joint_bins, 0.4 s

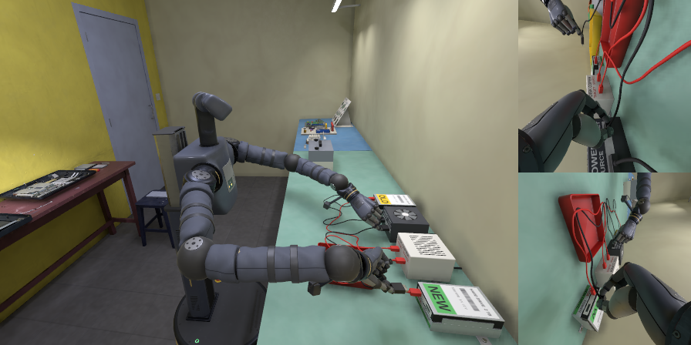R joints 71 74 -67 75 128 -55 -116, 617 -461 108, 72 -4 -69, 5 100 0, 2, tips 13 34 125, 16 56 126, 7 45 62, -10 44 56, -22 42 51. L joints 74 8 -79 67 55 -30 -36, 704 -115 49, 73 -7 -68, -3 99 -13, 3, tips 14 -32 124, 17 -56 124, 6 -45 63, -10 -43 56, -22 -41 51. Torso joints 585. Base. Camera 393 -987 627, -14 92 -37, 99 12 -6

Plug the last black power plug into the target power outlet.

127 130 129 130 129 129 127 0 128 128 128 128 128 128 128 128 128 128 128 128 128 128 128 126 131 130 144 115 122 141 0 125 149 138 124 106 140 128 128 131 128 129 133 129 130 132 128 128 128 128
